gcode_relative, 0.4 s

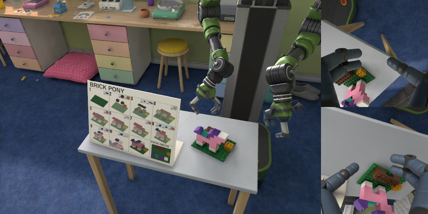R 358 -190 62, 19 7 -98, -33 94 0, 56, tips 0 -37 135, 12 36 136, -12 35 136. L 478 98 129, 0 0 -100, 91 42 0, 43, tips 0 30 130, 12 -29 131, -12 -30 130. Base. Camera 1244 -96 848, -72 -26 -65, -30 95 -5

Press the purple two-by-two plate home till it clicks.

M2
